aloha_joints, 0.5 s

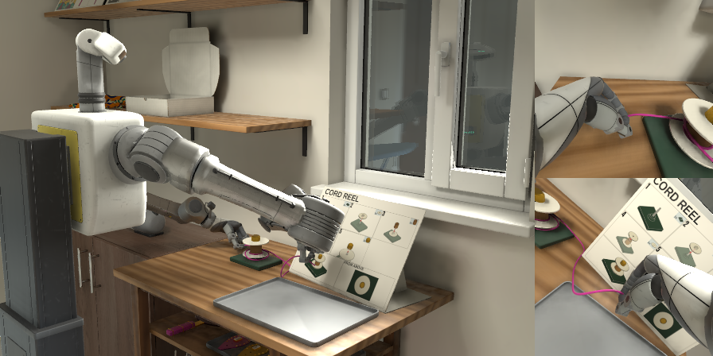R joints 41 59 -64 120 26 -65 69, 603 -220 89, -1 0 -100, 99 15 0, 0, tips 19 45 123, 20 55 123, 7 48 67, -11 47 60. L joints 39 49 -60 68 -81 14 -159, 710 193 16, 9 -67 -73, -99 -14 1, 0, tips 19 -45 123, 20 -56 124, 7 -49 68, -11 -47 60. Torso joints 804. Base. Camera -669 -1404 673, 67 72 -19, 73 -68 -1
[0.677, 0.849, -1.042, 1.188, -1.408, 0.247, -2.783, 0.00, 0.019, -0.045, 0.123, 0.020, -0.056, 0.124, 0.007, -0.049, 0.068, -0.011, -0.047, 0.060, 0.708, 1.025, -1.123, 2.090, 0.461, -1.128, 1.204, 0.00, 0.019, 0.045, 0.123, 0.020, 0.055, 0.123, 0.007, 0.048, 0.067, -0.011, 0.047, 0.060, 0.804, 0.000, 0.000, 0.000]

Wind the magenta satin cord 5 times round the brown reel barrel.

[0.677, 0.851, -1.043, 1.191, -1.409, 0.247, -2.780, 0.00, 0.021, -0.059, 0.116, 0.023, -0.042, 0.116, 0.007, -0.049, 0.068, -0.011, -0.046, 0.060, 0.814, 0.697, -1.184, 1.919, 0.368, -1.360, 1.357, 0.00, 0.020, 0.059, 0.116, 0.022, 0.042, 0.116, 0.007, 0.048, 0.067, -0.011, 0.047, 0.060, 0.803, 0.000, 0.000, 0.000]
